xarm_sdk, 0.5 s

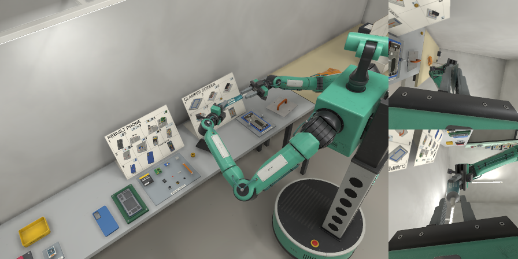R 555 122 292, 25 97 2, -96 25 -13, 30. L 592 250 292, 21 -98 -1, -1 -1 100, 10. Base. Camera -225 1181 1357, 54 -45 -71, -71 -70 -9
right.set_servo_cartesian([555.4, 121.6, 292.0, -80.5, 82.6, -5.1])
right.set_gripper_position(230)
left.set_servo_cartesian([591.6, 249.8, 292.1, 90.3, -0.4, 12.1])
left.set_gripper_position(74)
base.move(0.0, 0.0, 0.0)

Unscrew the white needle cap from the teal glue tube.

right.set_servo_cartesian([555.6, 121.5, 291.5, -80.8, 82.5, -5.5])
right.set_gripper_position(96)
left.set_servo_cartesian([591.7, 250.0, 292.2, 90.2, -0.4, 12.1])
left.set_gripper_position(53)
